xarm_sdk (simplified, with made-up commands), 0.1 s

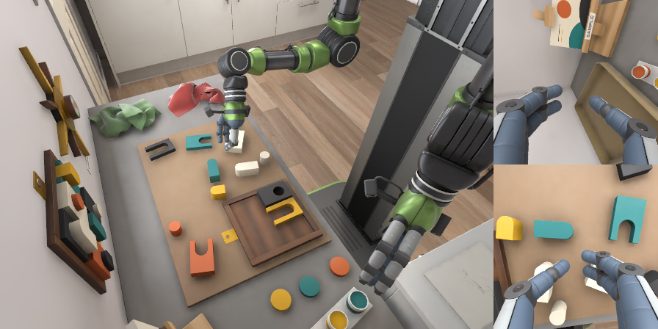R 486 -160 874, 26 -4 -96, -7 -100 2, 16, tips 0 -17 145, 12 16 147, -12 16 147. L 459 397 1083, 78 36 -51, -46 -21 -86, 36, tips 0 27 145, 12 -26 147, -12 -26 147. Base. Camera 700 478 1542, -27 -60 -76, -91 42 -1
right.set_servo_cartesian([485.7, -160.4, 873.9, 178.7, -15.3, -3.5])
right.set_gripper_position(106)
right.move_thumb(0.0, -16.7, 145.2)
right.move_index(11.5, 15.9, 146.7)
right.move_middle(-11.5, 16.4, 147.0)
left.set_servo_cartesian([459.4, 397.2, 1082.6, -120.4, 0.0, -65.3])
left.set_gripper_position(241)
left.move_thumb(0.0, 26.7, 145.2)
left.move_index(11.5, -26.1, 146.6)
left.move_middle(-11.5, -26.1, 146.6)
base.move(0.0, 0.0, 0.0)

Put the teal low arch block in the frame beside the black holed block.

right.set_servo_cartesian([506.3, -238.2, 869.8, 178.8, -6.2, -11.6])
right.set_gripper_position(105)
right.move_thumb(0.0, -16.6, 144.7)
right.move_index(11.5, 15.4, 146.7)
right.move_middle(-11.5, 16.8, 146.8)
left.set_servo_cartesian([459.3, 397.1, 1082.7, -120.4, 0.0, -65.2])
left.set_gripper_position(242)
left.move_thumb(0.0, 27.0, 145.2)
left.move_index(11.5, -26.2, 146.2)
left.move_middle(-11.5, -26.2, 146.2)
base.move(0.1, 0.2, 0.0)
